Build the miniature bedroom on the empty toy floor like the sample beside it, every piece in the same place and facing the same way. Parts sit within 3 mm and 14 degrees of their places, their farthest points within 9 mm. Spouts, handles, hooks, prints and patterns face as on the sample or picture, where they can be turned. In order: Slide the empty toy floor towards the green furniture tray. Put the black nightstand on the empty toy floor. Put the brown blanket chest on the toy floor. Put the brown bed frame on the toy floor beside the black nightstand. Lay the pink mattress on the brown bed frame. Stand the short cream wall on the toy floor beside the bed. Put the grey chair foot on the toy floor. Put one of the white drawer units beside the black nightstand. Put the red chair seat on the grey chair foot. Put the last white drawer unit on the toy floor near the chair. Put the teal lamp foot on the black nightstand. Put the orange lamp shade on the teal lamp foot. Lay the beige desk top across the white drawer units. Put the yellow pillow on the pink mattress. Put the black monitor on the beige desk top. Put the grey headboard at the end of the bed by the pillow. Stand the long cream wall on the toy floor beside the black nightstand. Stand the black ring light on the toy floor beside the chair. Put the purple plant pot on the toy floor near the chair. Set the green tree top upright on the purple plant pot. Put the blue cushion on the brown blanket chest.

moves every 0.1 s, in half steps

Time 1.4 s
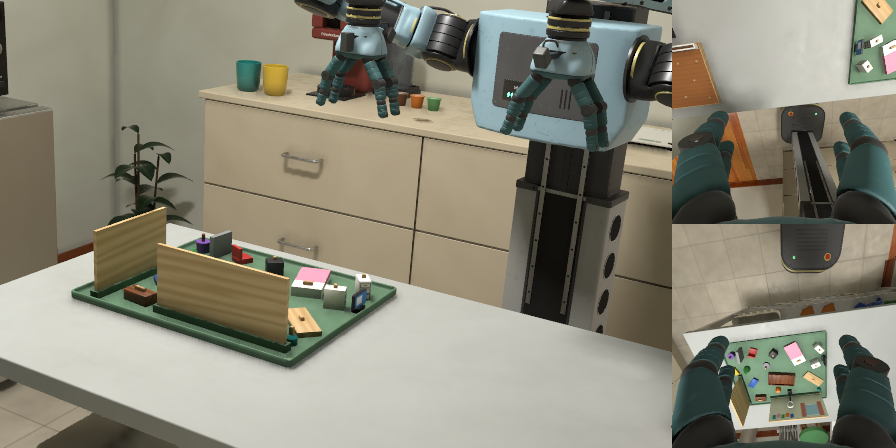C518 R514570643500600500580500440112t519434631i519566631m481566631r481434631e495528716 L583564574500600500420500560112t519566631i519434631m481434631r481566631e657521589

R502498502 L502498502
B503498498
B511493492
B522486483
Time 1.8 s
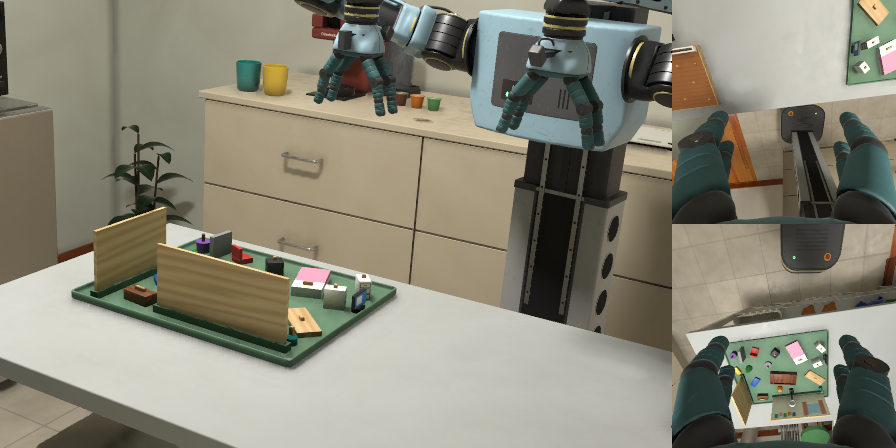C518 R513569644500600500580500439112t519434631i519566631m481566631r481434631e494528717 L582563574500600500420500560112t519566631i519434631m481434631r481566631e655521588

R492504499 L492502499 B533479475
B542473469
B548468464
B551466462
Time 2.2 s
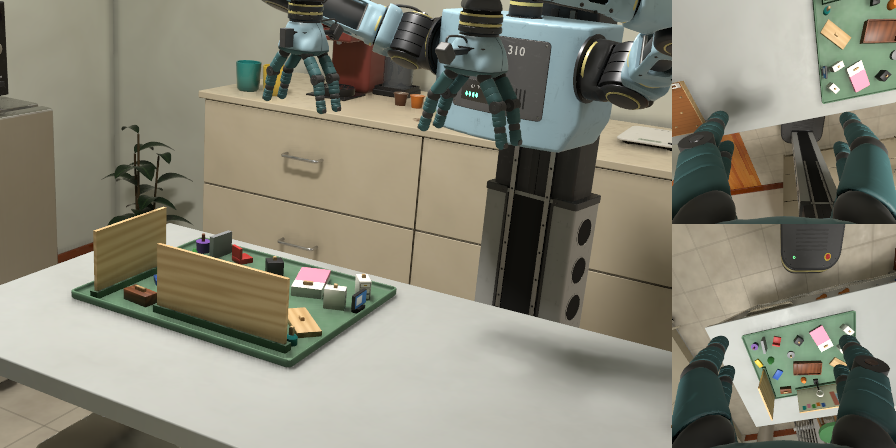C518 R485570646500600500573500432112t519434631i519566631m481566631r481434631e478528721 L547564570500600500427500568112t519566631i519434631m481434631r481566631e627521579

B551466461
B549467463
B545470466
B538475472
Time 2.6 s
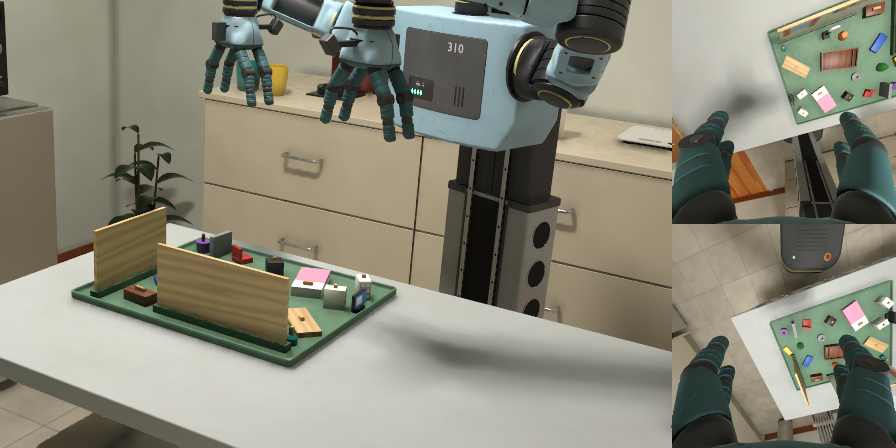C518 R458570653500600500566500425112t519434631i519566631m481566631r481434631e458528728 L511564571500600500434500575112t519566631i519434631m481434631r481566631e591521571

B528482478
B517489487
hold
hold
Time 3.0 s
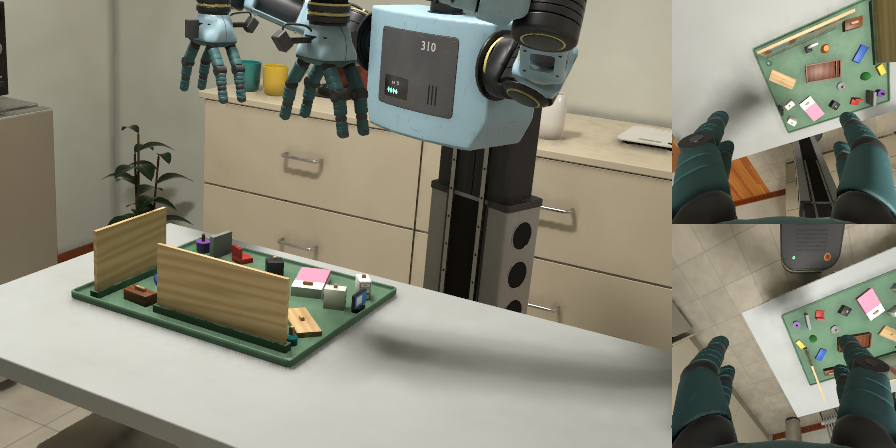C518 R450570656500600500563500423112t519434631i519566631m481566631r481434631e450528732 L500563572500600500436500577112t519566631i519434631m481434631r481566631e577521568

hold
hold
hold
hold
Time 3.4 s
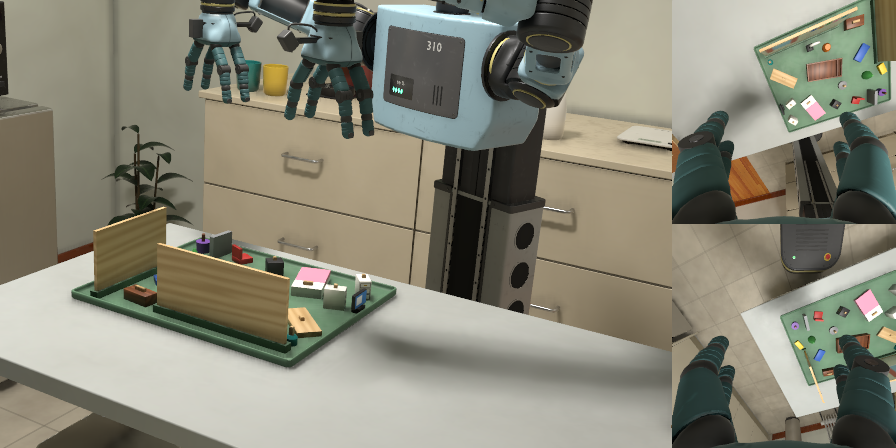C518 R451570656500600500564500423112t519434631i519566631m481566631r481434631e450528731 L502563572500600500436500577112t519566631i519434631m481434631r481566631e577521569

hold
hold
hold
hold
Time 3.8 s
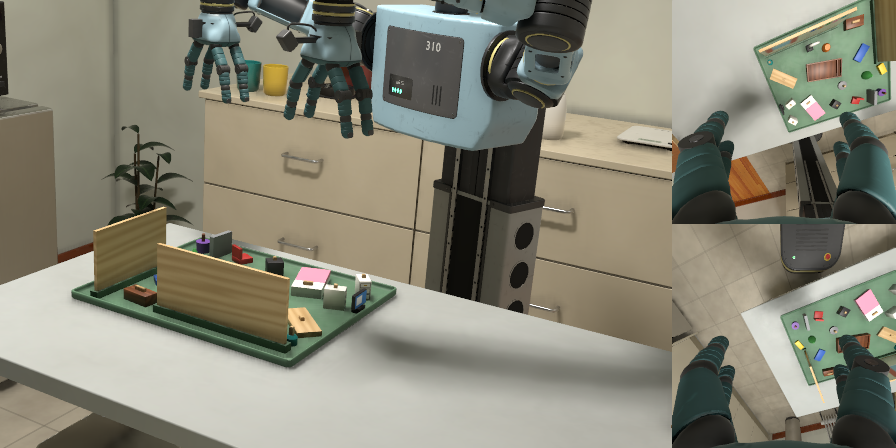C518 R451570656500600500564500423112t519434631i519566631m481566631r481434631e450528731 L501563572500600500436500577112t519566631i519434631m481434631r481566631e577521569

hold
L510518495500498500500t500498500i500502500m500502500r500497500
L525540486500496500500t500488500i500512500m500512500r500488500
L551568468500486500500t500488500i500512500m500512500r500488500
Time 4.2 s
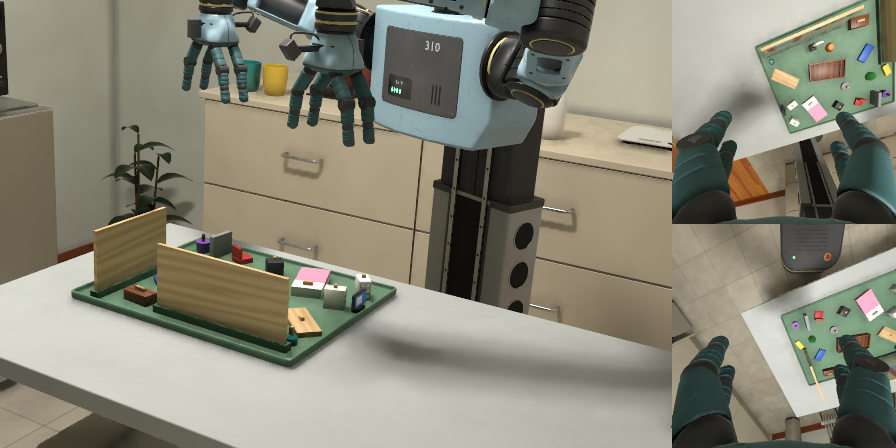C518 R450570656500600500564500423112t519434631i519566631m481566631r481434631e450528731 L503567570500600500435500576103t519559632i519440632m481440632r481560632e578522568

L576584454500476500500t500489500i500511500m500511500r500489500
L597590442500458500500t500489500i500511500m500511500r500489500
L614586437500444500500t500489500i500511500m500511500r500489500
L622576436500430500500t500489500i500511500m500511500r500489500
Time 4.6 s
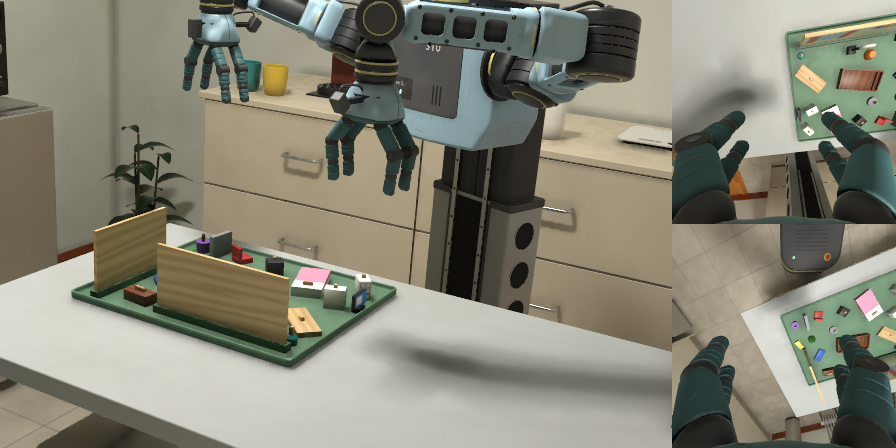C518 R450570656500600500564500423112t519434631i519566631m481566631r481434631e450528731 L517581562500600500421500562079t519547631i519451632m481451632r481548631e594531564

L628568434500420500500t500489500i500511500m500511500r500489500
L632562433500410498500t500489500i500511500m500511500r500489500
L634556433500404498500t500489500i500511500m500511500r500489500
L636550431500398498500t500488500i500512500m500512500r500488500
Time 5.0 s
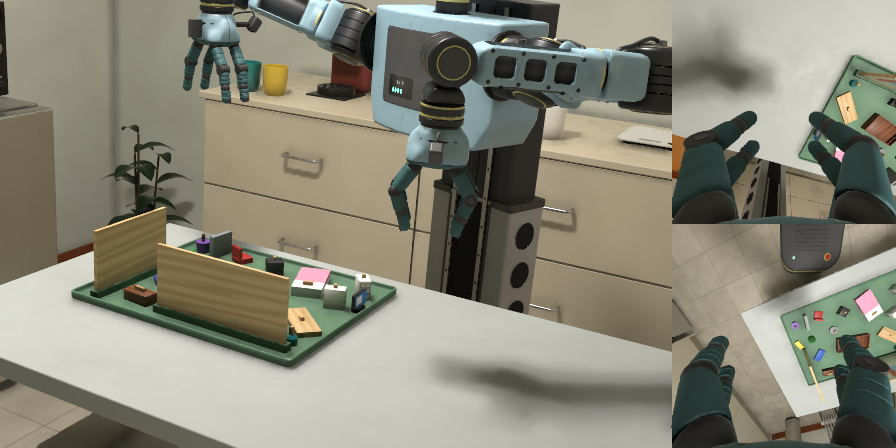C518 R451570656500600500564500423112t519434631i519566631m481566631r481434631e450528731 L542593549499600501400499509050t519532631i519465632m481465632r481534632e614542566

L636544431498396498500t500488500i500512500m500512500r500488500
L638540429498398498500t500494500i500512500m500512500r500488500
L640538429498400498500t500495499i500506499m500506499r500494499
L640536429500406498500e560548549
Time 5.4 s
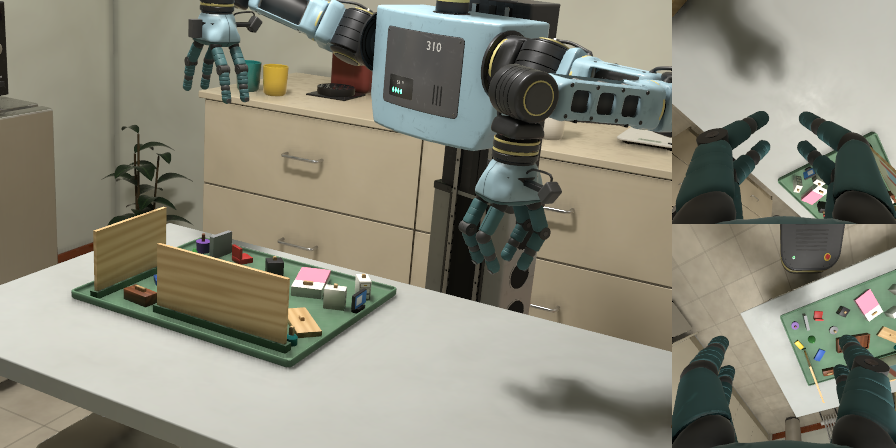C518 R451570656500600500564500423112t519434631i519566631m481566631r481434631e450528731 L565601536499600500413499451030t519523631i519477631m481477631r481523631e630551574

L640534429500414498500t500493499i500507498m500507498r500493498e547544542
L640532429500426498500t500501500i500501500m500501500r500499500e539540539
L640532429498436496500t500496499i500508498m500508498r500492498e529528533
L640532427498452496500t500502501i500499501m500499501r500501501e520520524
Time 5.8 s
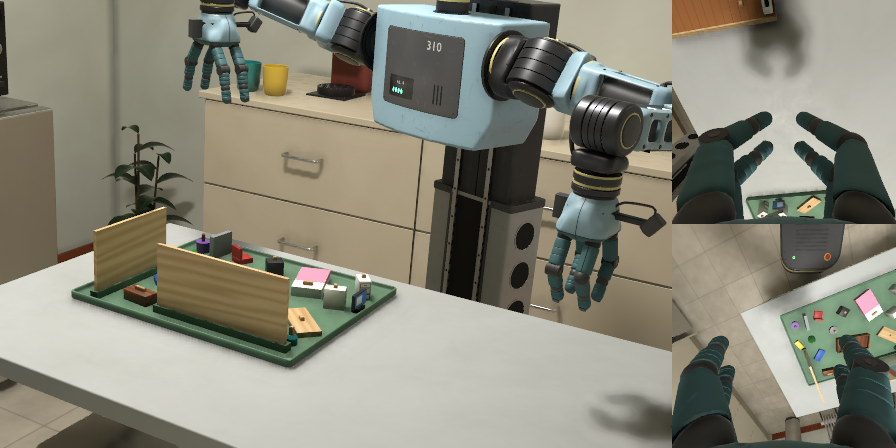C518 R451570656500600500564500423112t519434631i519566631m481566631r481434631e450528731 L586606526499600501439500421024t519520631i519480630m481480630r481520630e638558582

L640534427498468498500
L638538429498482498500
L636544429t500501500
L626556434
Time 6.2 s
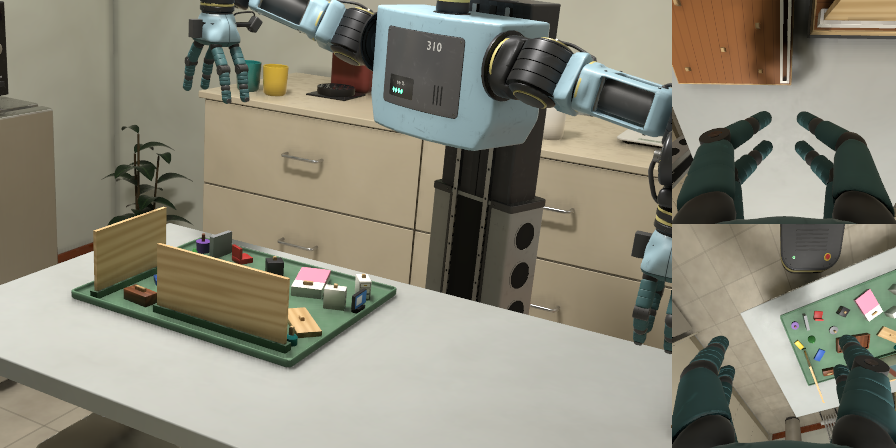C518 R451570656500600500564500423112t519434631i519566631m481566631r481434631e450528731 L612614512499600501451501413026t519521631i519479631m481479631r481521631e639559584

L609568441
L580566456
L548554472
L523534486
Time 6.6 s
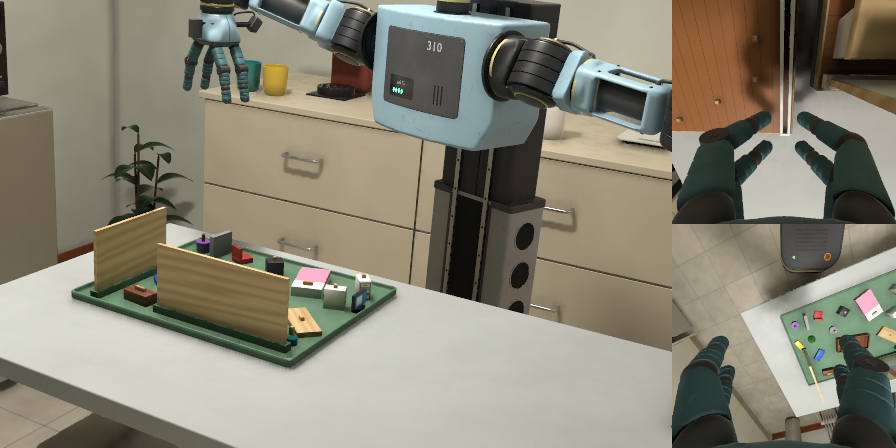C518 R451570655500600500564500423112t519434631i519566631m481566631r481434631e450528731 L625625505500600501452501413026t519521631i519479631m481479631r481521631e636557580

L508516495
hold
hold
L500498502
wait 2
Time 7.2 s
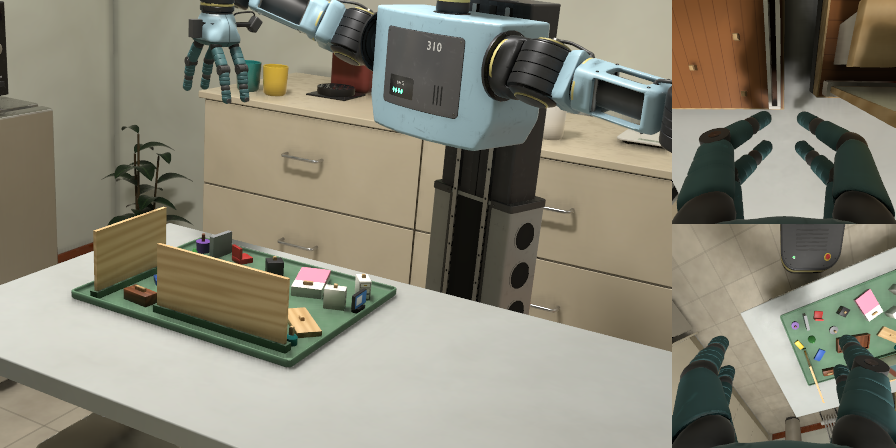C518 R451570656500600500564500423112t519434631i519566631m481566631r481434631e450528731 L626627504500600500451500413026t519521631i519479631m481479631r481521631e635557579

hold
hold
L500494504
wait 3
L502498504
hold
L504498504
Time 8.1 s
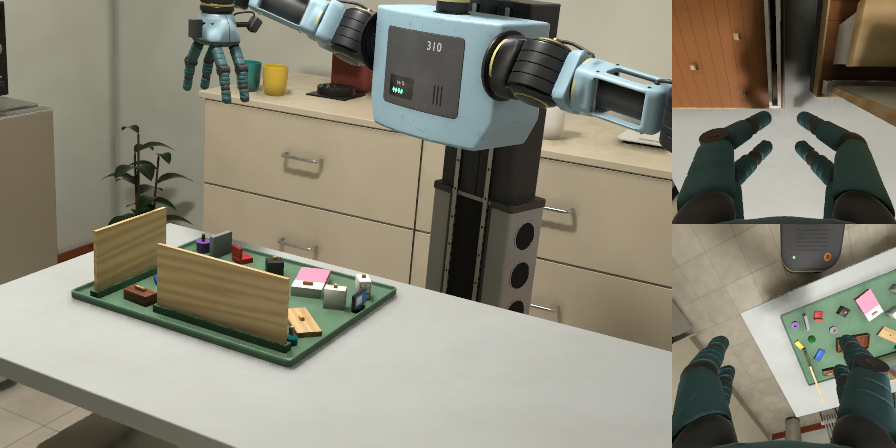C518 R451570656500600500564500423112t519434631i519566631m481566631r481434631e450528731 L626627505500600500451500413026t519521631i519479631m481479631r481521631e635557579

L515498509496500504500
L531498511492500505500
L546500506489500507500
L554504496492500505500
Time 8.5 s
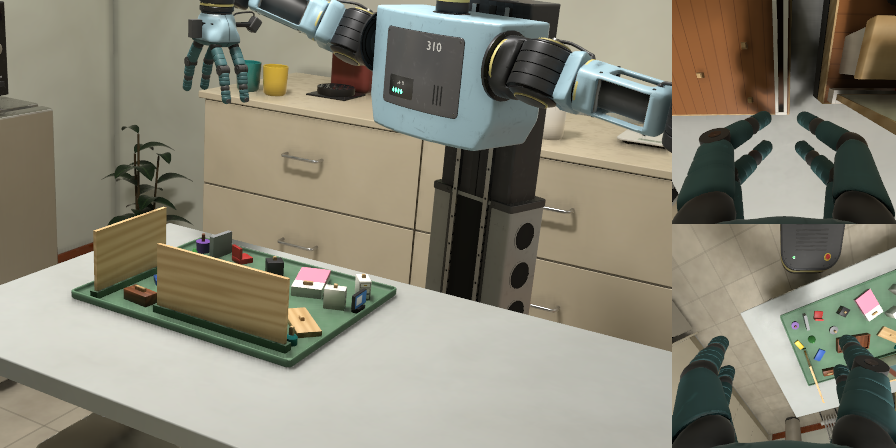C518 R451570655500600500564500423112t519434631i519566631m481566631r481434631e450528731 L629627505498600497451497413026t519521631i519479631m481479631r481521631e639558583

L553514484
L546522478
L534528477498500500500
L524528482
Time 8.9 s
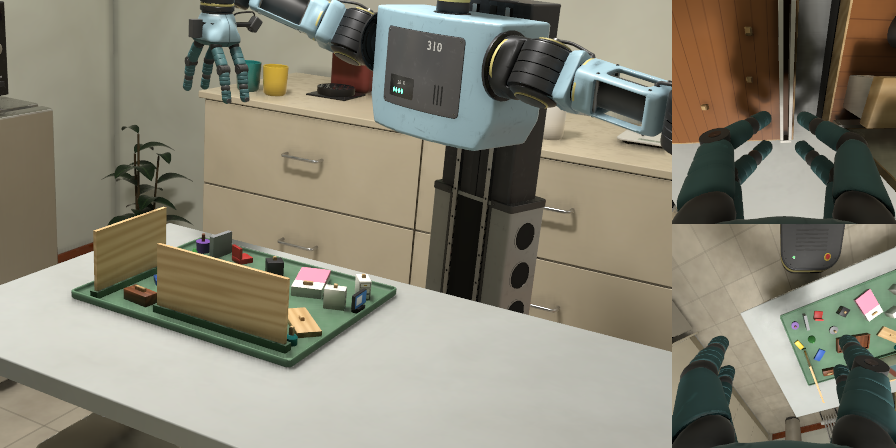C518 R451570655500600500563500423112t519434631i519566631m481566631r481434631e450528731 L638631502496600495451494413026t519521631i519479631m481479631r481521631e635557579

L515522491
L510514497
L504508500
L502506500
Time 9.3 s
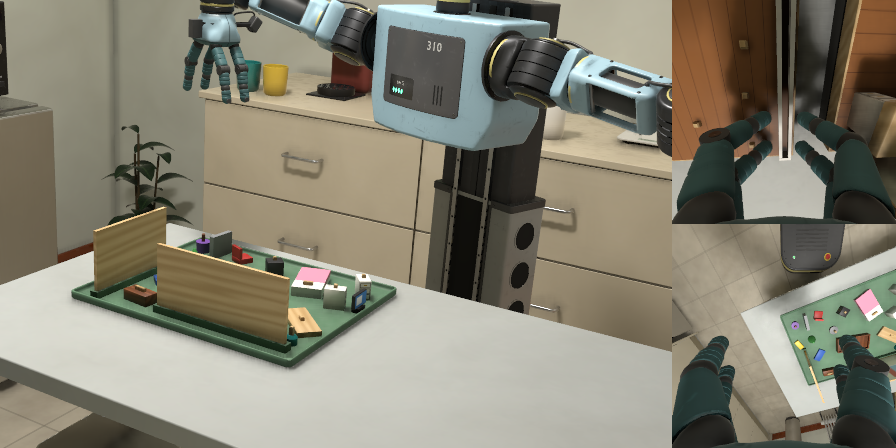C518 R451570656500600500564500423112t519434631i519566631m481566631r481434631e450528731 L640634500496600494451493413026t519521631i519479631m481479631r481521631e632556576

hold
hold
hold
L500500504
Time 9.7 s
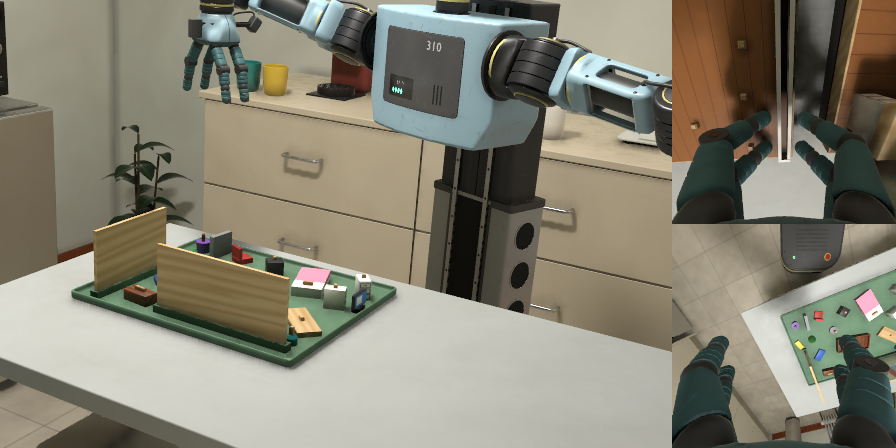C518 R451570656500600500564500423112t519434631i519566631m481566631r481434631e450528731 L640634500496600494451493413026t519521631i519479631m481479631r481521631e631555575

hold
hold
hold
L498502504498498500500t500495500i500505500m500505500r500495500
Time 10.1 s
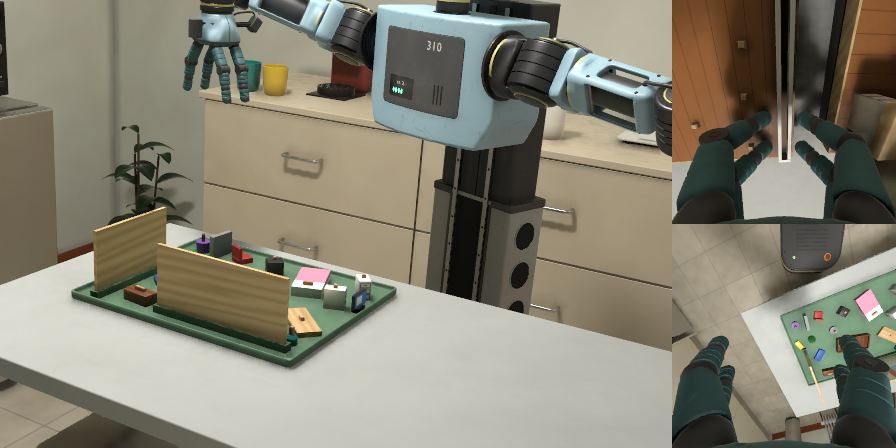C518 R451570656500600500564500423112t519434631i519566631m481566631r481434631e450528731 L640634500496600494451493413026t519521631i519479631m481479631r481521631e631555575

hold
L498504502t500495500i500505500m500505500r500495500
L498504502t500495500i500505500m500505500r500495500
L494504505500494500500t500495500i500505500m500505500r500495500
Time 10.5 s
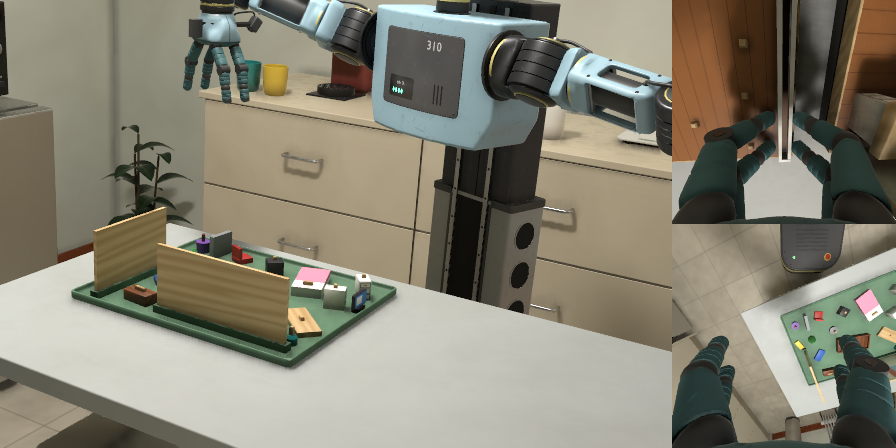C518 R451570656500600500564500423112t519434631i519566631m481566631r481434631e450528731 L640634500497600494452493412016t519516631i519484631m481483631r481516631e631556576

L485504511500488500500t500499500i500505500m500505500r500494500
L466504521500482502500i500505500m500505500r500500499e532504529
L445504534500478502500t500493497i500507497m500507497r500491496e539504535
L424502544498480502500t500481492i500519491m500520491r500476488
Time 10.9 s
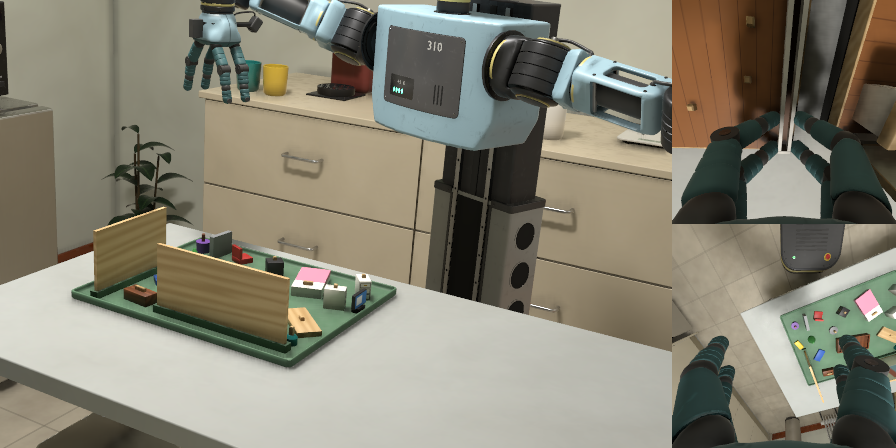C518 R451570656500600500564500423112t519434631i519566631m481566631r481434631e450528731 L636635503497600494460493409011t519517632i519489631m481487631r481514631e635556579

L410502551498484500500t500472485i500529482m500531481r500465478
L403498556t500470483i500530480m500529480r500470479
L395498560500496502500m500527481r500473481
L393498559t500473485i500532478e515504517
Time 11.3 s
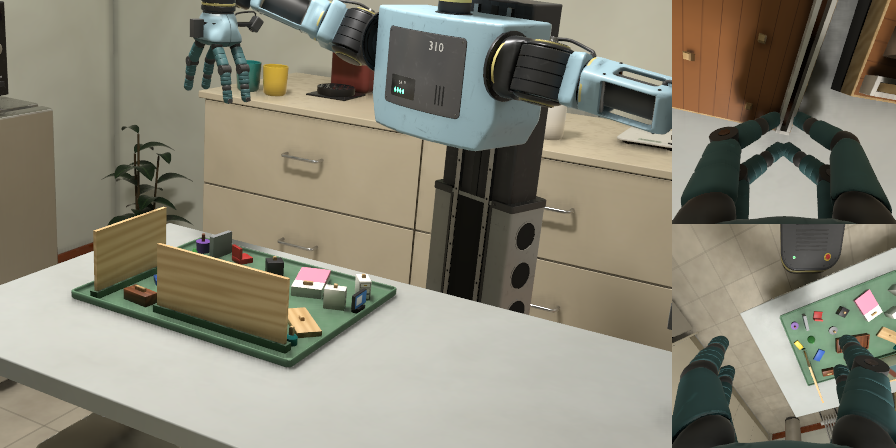C518 R451570655500600500564500423112t519434631i519566631m481566631r481434631e450528731 L622635511499600493466493406009t518515631i519490629m481494628r481504628e641557585

L391498559e511504515
L395498560
L395498558
L395498558
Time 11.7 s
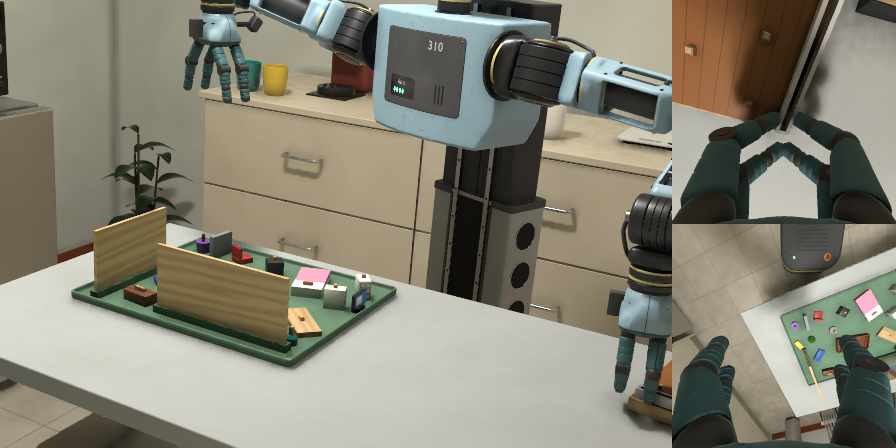C518 R451570655500600500564500423112t519434631i519566631m481566631r481434631e450528731 L605635520499600493466493406009t518515631i519490629m481494628r481504628e643557587

L393498555
L391498555
L391498555e476500474
L391498555
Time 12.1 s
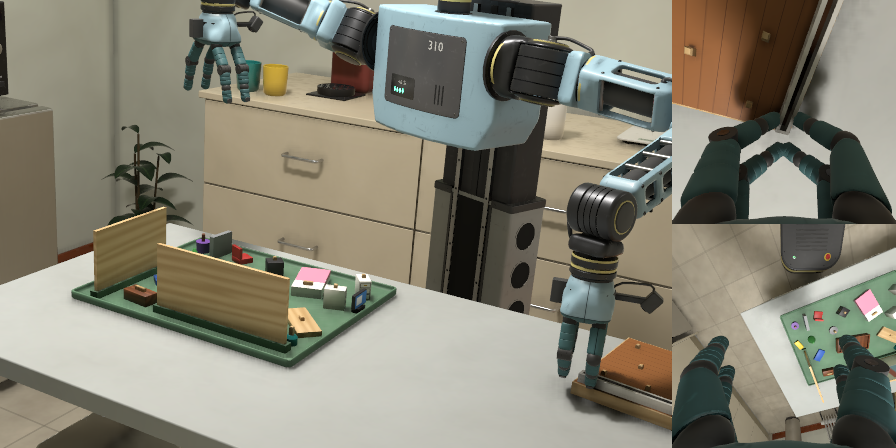C518 R451570656500600500564500423112t519434631i519566631m481566631r481434631e450528731 L588635529499600493466493406009t518515631i519490629m481494628r481504628e640556584

L393498553
L393498553
L393498553
L391498555
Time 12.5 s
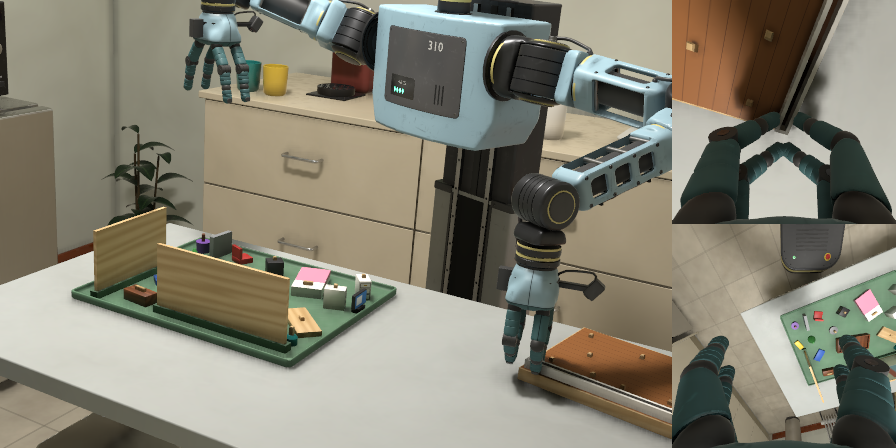C518 R451570656500600500564500423112t519434631i519566631m481566631r481434631e450528731 L572635537498600493466493406009t518515631i519489629m481494628r481504628e634554578

L391498555500500502500
L393500555
L395500556
L401500552
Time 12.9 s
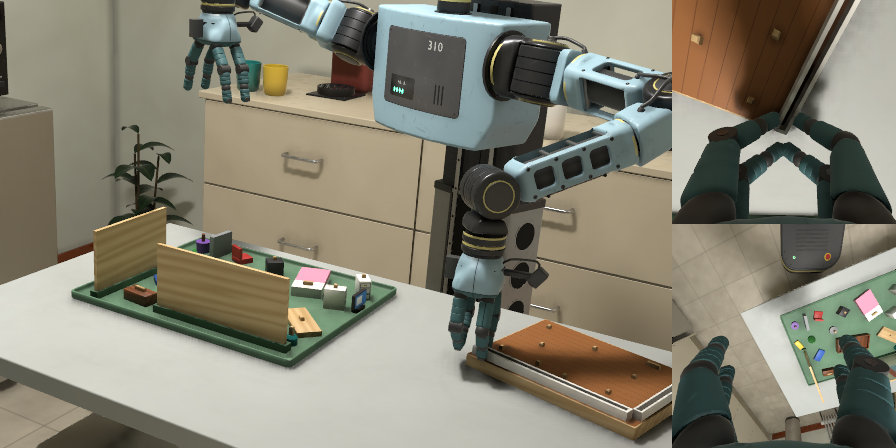C518 R451570656500600500564500423112t519434631i519566631m481566631r481434631e450528731 L555635545499600493465493407010t518515631i519489629m481494628r481504628e623552570

L408500547
L425500538
L443498529e455490480
L464500519e473492488
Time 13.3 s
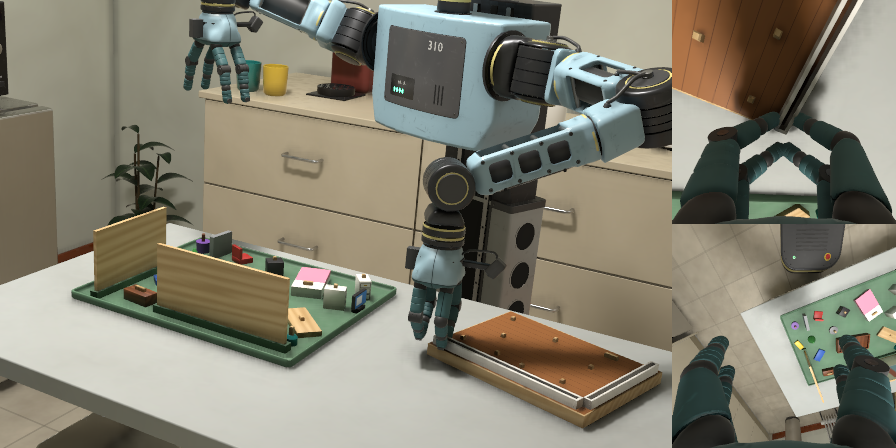C518 R451570655500600500564500423112t519434631i519566631m481566631r481434631e450528731 L543635551499600493465493407010t518515631i519489629m481494628r481504628e613551565

Le488494495
hold
hold
hold
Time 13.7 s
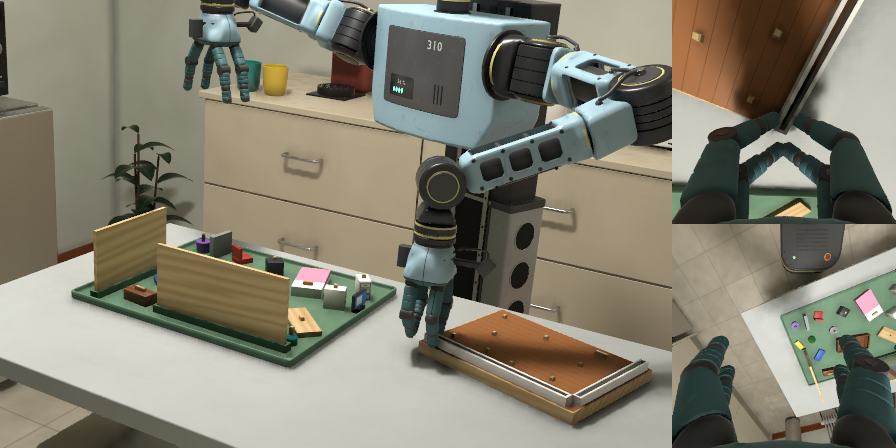C518 R451570656500600500563500423112t519434631i519566631m481566631r481434631e450528731 L541635552498600493465493407010t518515631i519489629m481494628r481504628e611550565

hold
hold
L488500505
L475500508
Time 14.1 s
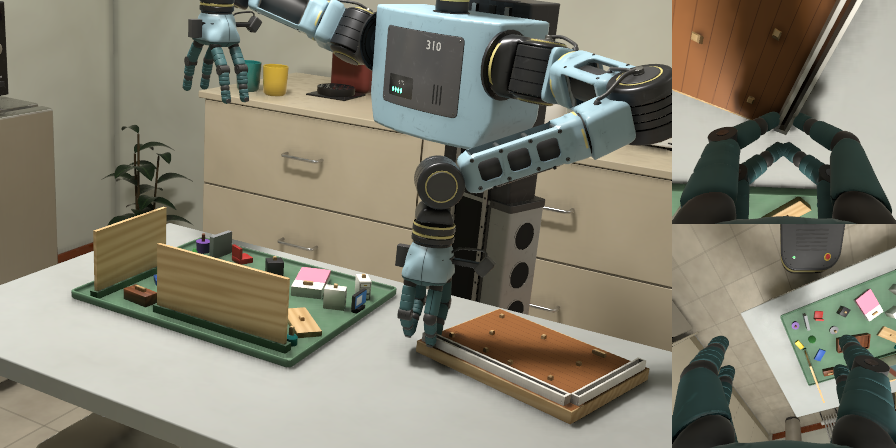C518 R451570656500600500563500423112t519434631i519566631m481566631r481434631e450528731 L540635552498600493465493407010t518515631i519489629m481494628r481504628e611550564

L455500512
L436498517
L424498520
L422498520e429494488
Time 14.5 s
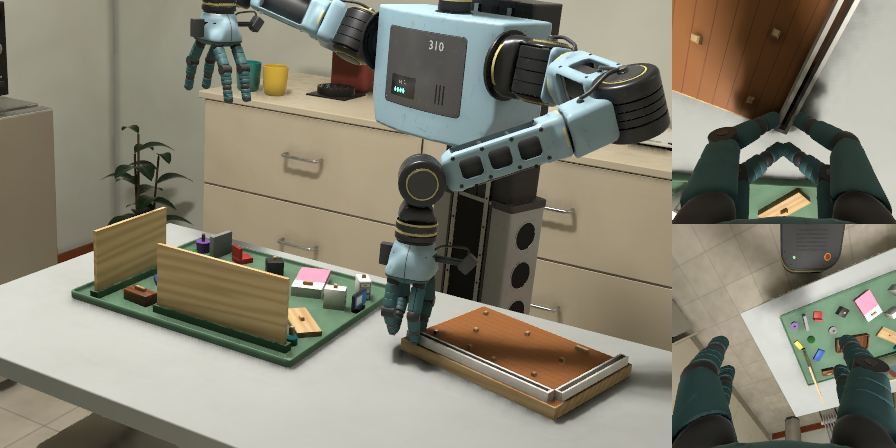C518 R451570655500600500564500423112t519434631i519566631m481566631r481434631e450528731 L533635554499600493465493406010t518515631i519489629m481494628r481504628e603549562

L434498519e443494491
L451498514e456496494
L469498509e474498498
Le486500499
